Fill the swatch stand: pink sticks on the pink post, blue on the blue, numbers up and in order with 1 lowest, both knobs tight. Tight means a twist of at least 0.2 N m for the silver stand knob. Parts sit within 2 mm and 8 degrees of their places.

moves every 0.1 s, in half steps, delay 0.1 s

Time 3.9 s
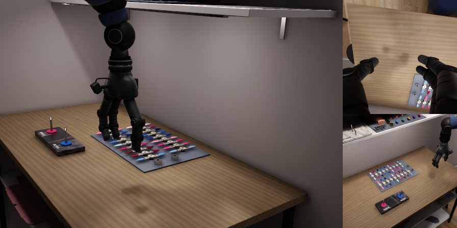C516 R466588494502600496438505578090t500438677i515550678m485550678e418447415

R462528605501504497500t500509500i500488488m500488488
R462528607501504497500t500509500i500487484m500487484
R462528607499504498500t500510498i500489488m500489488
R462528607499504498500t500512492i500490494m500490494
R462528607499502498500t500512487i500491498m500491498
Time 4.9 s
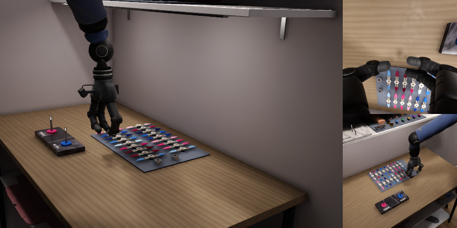C516 R448604547505600493442509581029t500470658i515522660m485522660e429448469

R490504523t500506500
Rt500503500
Rt500506497i500496498m500496498
R498496501500500500500t500501500i500499500m500499500
Rt500504499i500496499m500496499
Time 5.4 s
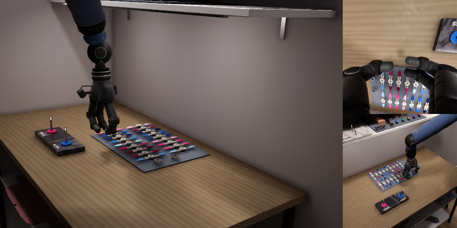C516 R447605550505600493442508581020t500477657i515519659m485519659e429449472

R496496501t500500501i500500501m500500501e504512499
Rt500501501i500502501m500502501e504512494
R497496499e502512495
Re499510498
Re497512497
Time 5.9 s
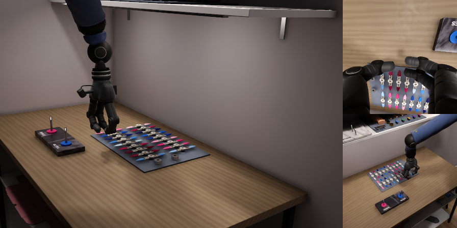C516 R447605550505600493442508581020t500478659i515521660m485521660e429450471

Re497514497
Re496516495
R498494501e495516493
Re495518493
Re495520493
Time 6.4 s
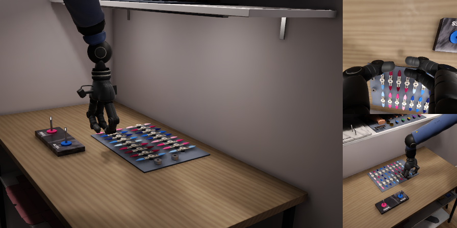C516 R447605550505600493442508581020t500478659i515521660m485521660e427453469

Re493522492
Re490522491
Re490522491
Re490524491
Re490526491
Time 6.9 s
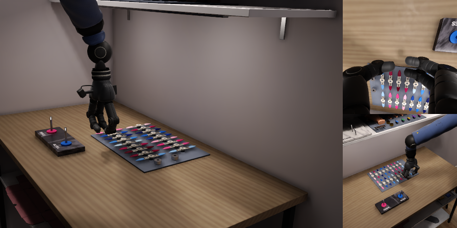C516 R447605550505600493442508581020t500478659i515521660m485521660e424457466

Re490528491
Re490526491
Re489526494
Re489526494
Re489526494
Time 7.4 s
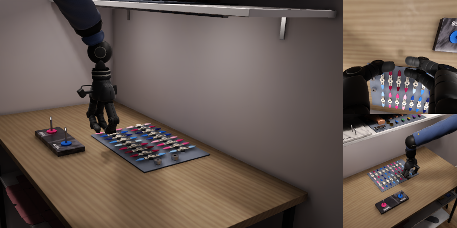C516 R447605550505600493442508581020t500478659i515521660m485521660e421463463

Re489526494
Re489526494
Re489528494
Re489528494
Re489528494
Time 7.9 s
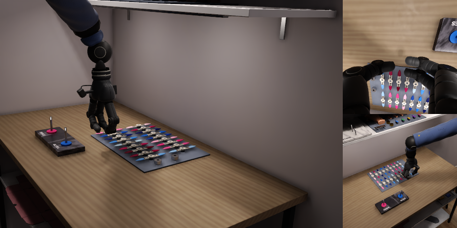C516 R447605550505600493442508581020t500478659i515521660m485521660e417468460

Re490526495
Re490526495
Re490526495
Re488526496
Re488528496
